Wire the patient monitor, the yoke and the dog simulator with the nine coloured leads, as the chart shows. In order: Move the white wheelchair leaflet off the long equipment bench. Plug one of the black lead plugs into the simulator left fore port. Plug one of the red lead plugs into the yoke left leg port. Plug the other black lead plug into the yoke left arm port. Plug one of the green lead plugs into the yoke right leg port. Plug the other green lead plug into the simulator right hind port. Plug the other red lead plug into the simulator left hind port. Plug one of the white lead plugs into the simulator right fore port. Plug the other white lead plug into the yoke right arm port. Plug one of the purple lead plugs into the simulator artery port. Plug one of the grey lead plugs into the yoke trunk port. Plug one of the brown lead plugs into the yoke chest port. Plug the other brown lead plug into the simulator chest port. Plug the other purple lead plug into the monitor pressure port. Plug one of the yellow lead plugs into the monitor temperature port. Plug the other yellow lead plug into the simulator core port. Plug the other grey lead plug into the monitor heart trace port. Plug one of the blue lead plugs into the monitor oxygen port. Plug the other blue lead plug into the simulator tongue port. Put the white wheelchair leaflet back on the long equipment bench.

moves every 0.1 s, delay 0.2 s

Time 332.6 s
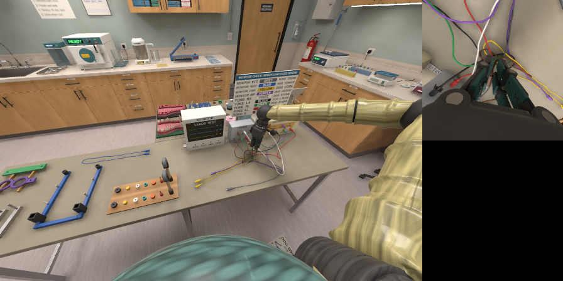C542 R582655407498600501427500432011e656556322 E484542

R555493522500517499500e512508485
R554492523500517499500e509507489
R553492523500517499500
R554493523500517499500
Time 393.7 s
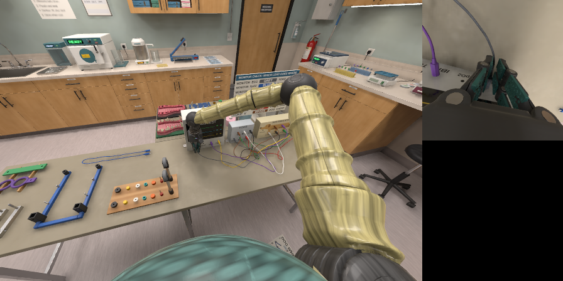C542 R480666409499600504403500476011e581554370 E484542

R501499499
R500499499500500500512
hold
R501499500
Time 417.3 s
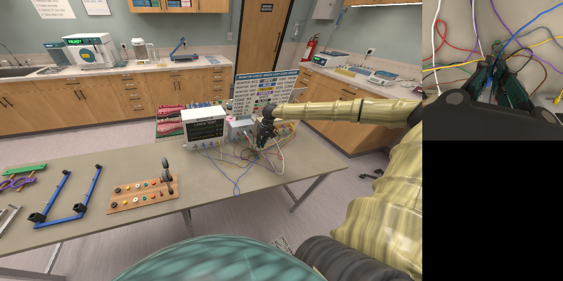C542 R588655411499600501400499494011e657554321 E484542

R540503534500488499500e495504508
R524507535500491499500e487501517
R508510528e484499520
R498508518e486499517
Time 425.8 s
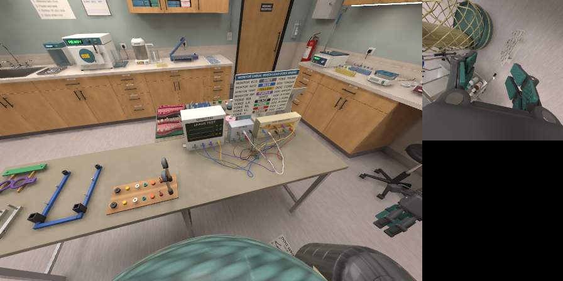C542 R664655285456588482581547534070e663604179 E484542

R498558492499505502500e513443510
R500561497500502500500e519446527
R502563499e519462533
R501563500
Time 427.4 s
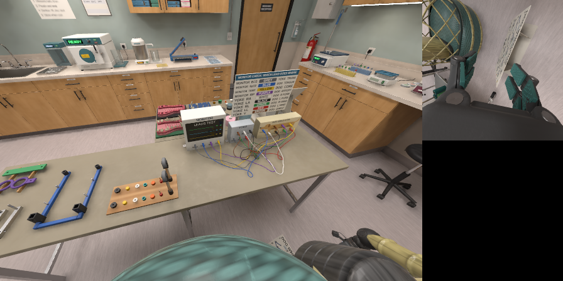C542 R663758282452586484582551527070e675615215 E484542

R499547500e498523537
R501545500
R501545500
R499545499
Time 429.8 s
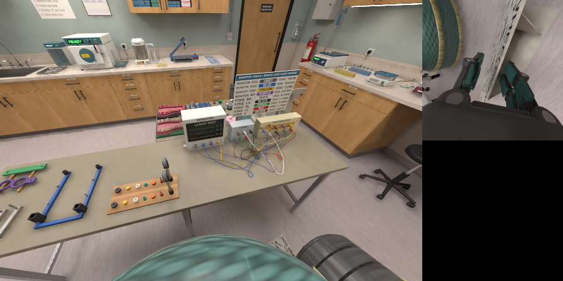C542 R651820278452586484582550527045e651666234 E484542

R500499500500500500460
R500499500500500500460
R500499500500500500460
R500500500500500500466
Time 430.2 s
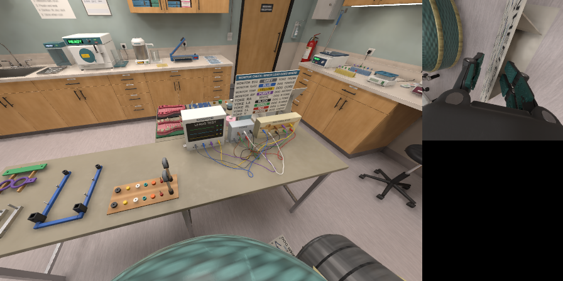C542 R651820277452586484582550527033e651666234 E484542

hold
R500499500
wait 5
R501499500
hold
hold
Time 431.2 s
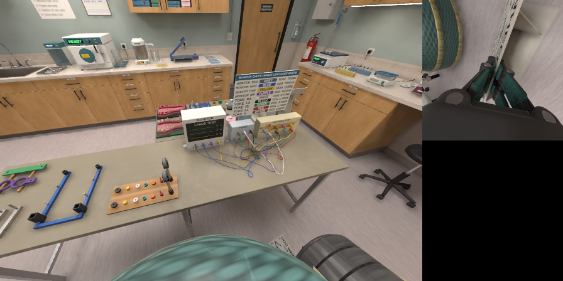C542 R651820277452586484582550527003e651666234 E484542

hold
Re504497503
Re508493509
Re509490514
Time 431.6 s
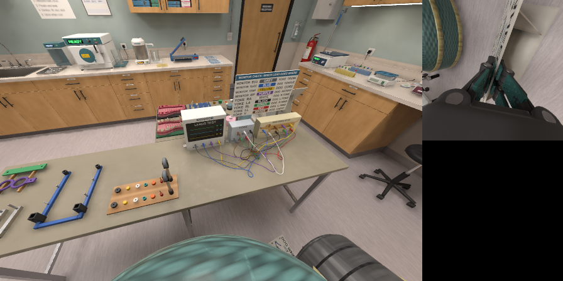C542 R652820278452586484582550527003e652665234 E484542

Re509490516
Re508490516
Re507491516
R500499500e506491516
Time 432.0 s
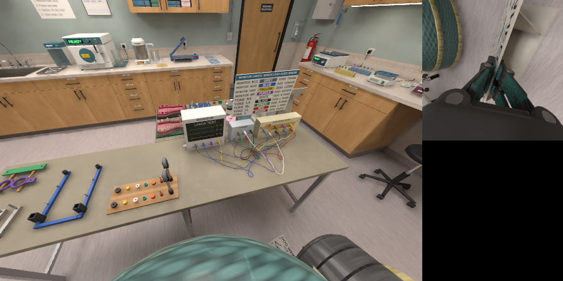C542 R652820277452586485582550527003e655662240 E484542

R500497501e507491515
R500492500
R500485500499500501500
R500478500499500502500
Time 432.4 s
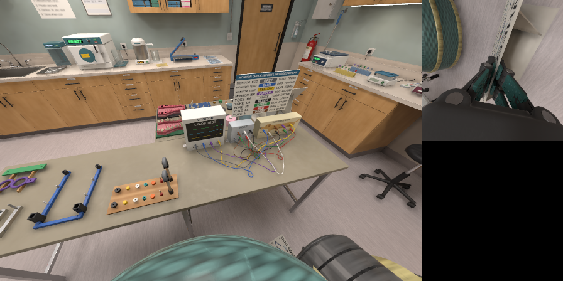C542 R651819277453587484582550527003e659658245 E484542

R500468500499500503500
R500453500
R501442500
R501439500e529438509
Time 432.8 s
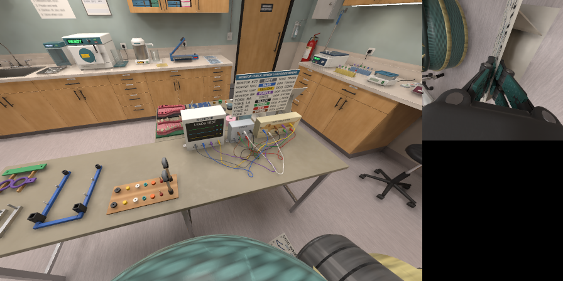C542 R651805277451585484581552527003e667643246 E484542

R500441499
R500445499
R499449500e514446531
R498452500e508448544
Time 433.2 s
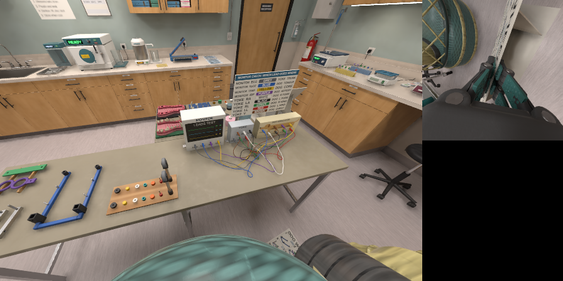C542 R650779277450585485581552527003e677616251 E484542

R499454500e502451552
R499456500498499501500e495456557
R498457499e489461559
R498453500
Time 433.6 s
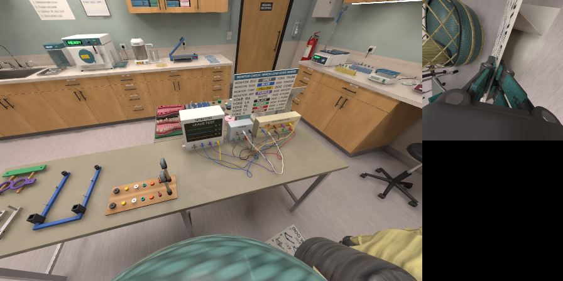C542 R647761276450585484581553527003e676592274 E484542

R497450500
R496446501
R497440498e487458521
R497436498e484454519
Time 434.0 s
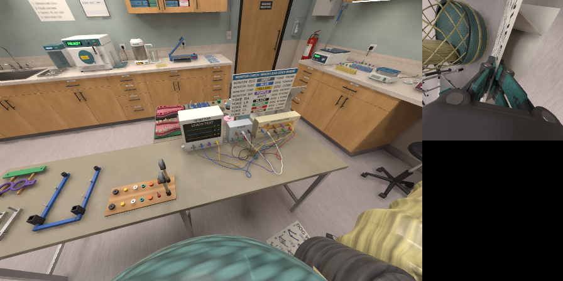C542 R645743276450585484581552527003e665571299 E484542

R497429498e479451522
R498431500e476455522
R497437498
R498437498
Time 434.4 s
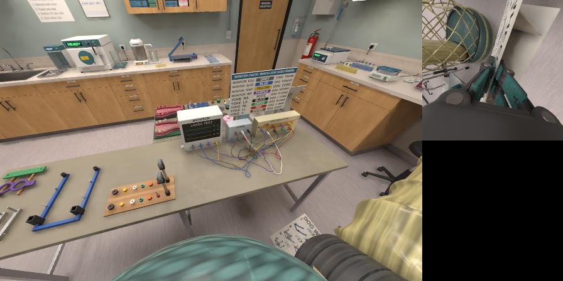C542 R644715275450585484581552527003e653545307 E484542

R498437499
R498438501e473467512
R499439501
R501439500
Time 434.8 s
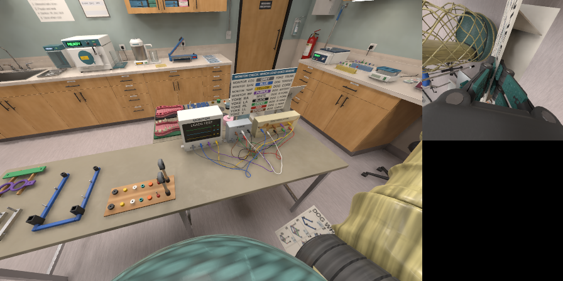C542 R644686275450585484581552527003e640521313 E484542

R502439500
R502439500
R502439500e468472503
R503440500
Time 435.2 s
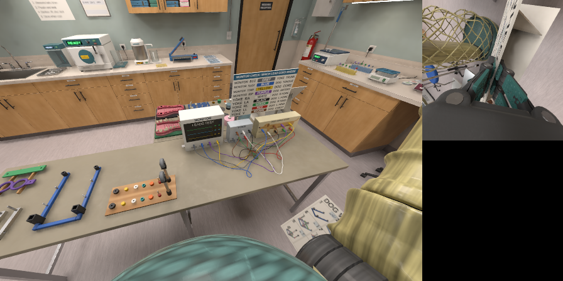C542 R647658276450585484581552527003e625502317 E484542

R505440501
R507441502
R508442504499498501500
R508442509499496501500
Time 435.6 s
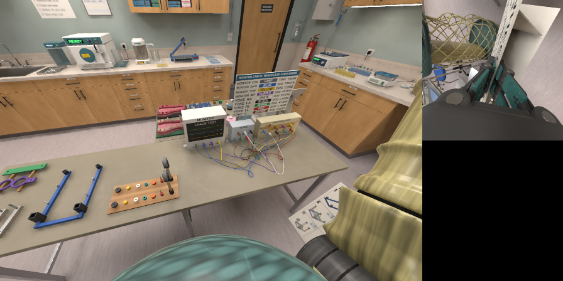C542 R651630278451585484581552527003e612487318 E484542

R508443518499491501500
R511450530499485500500
R517465544499479500500
R522480553500476500500
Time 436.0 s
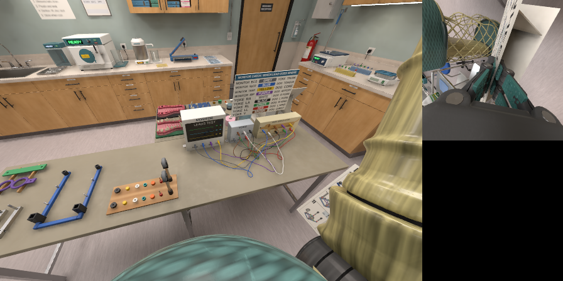C542 R654607285453585477576553537003e592479319 E484542

R526494558500475501500
R524499559500475501500e499510512
R518499559501474500500
R513498560501474500500
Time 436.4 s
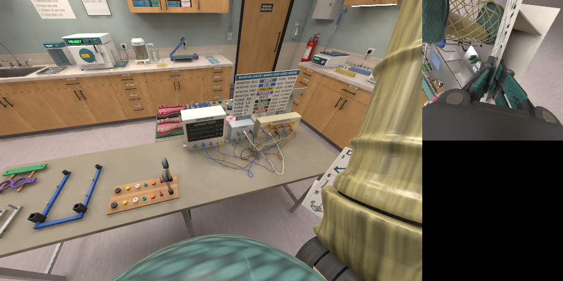C542 R665601310464584460557554562003e587482324 E484542

R509498561501475500500
R506499562501476500500
R505500562501476500500e501511512
R504501563500477500500e502510510
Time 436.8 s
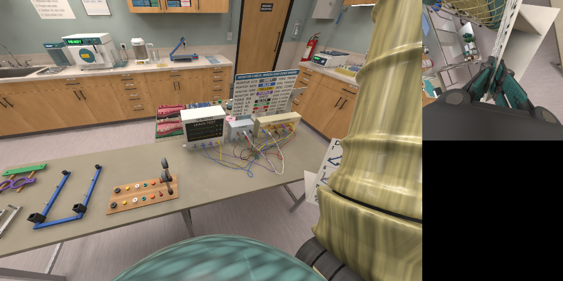C542 R670601336482585450528553580003e585487331 E484542

R503502563501477500500
R501502563501477500500
R498502563501477500500
R497509555501480500500
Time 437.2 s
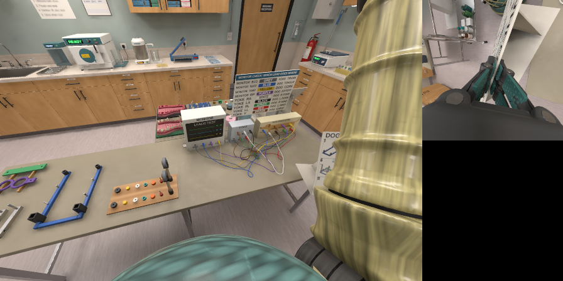C542 R672602364501585447498553585003e583492337 E484542

R498522536501487500500
R501531518501493500500
R502530506502497500500
R500522501502500500500
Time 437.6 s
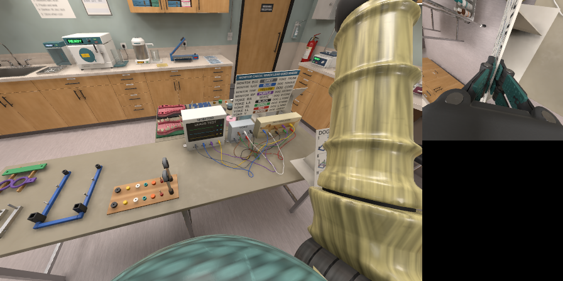C542 R672610382512585449480552583003e584501344 E484542

R498515498
R496511500501500500500
R493506507500500500500
R490503514
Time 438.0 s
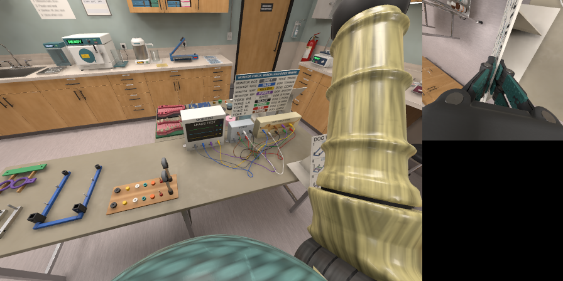C542 R671619382512587452479550584003e585503346 E484542

R488501520
R487500523
R487499522
R486498522500500499500
